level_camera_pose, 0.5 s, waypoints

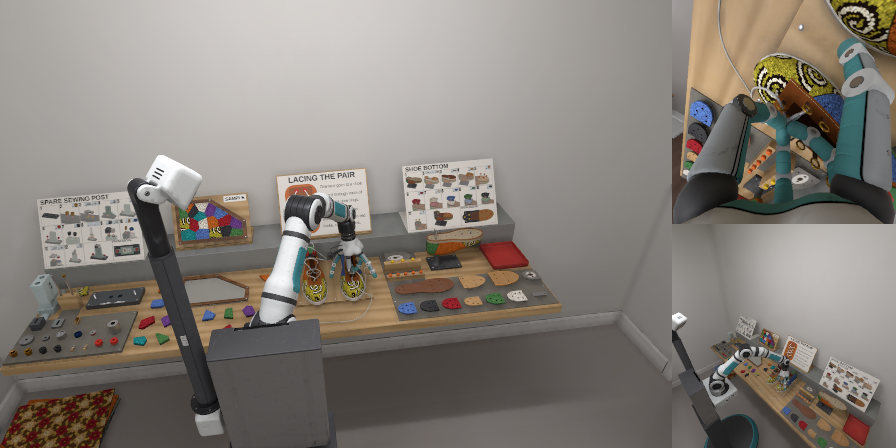R 20 1103 1405, 11 98 -19, 27 15 95, 1, tips 0 -9 132, 89 -29 145, 7 8 133, -4 4 135, -90 -30 145. Base. Camera 1203, -3 53 85, 100 5 0
R505776601511598481527515595001t500500500i500500500m500500500r500500500l500500500 B500500500

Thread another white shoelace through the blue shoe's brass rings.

R504776602511598484527512596000t500503498m496497497r504497497
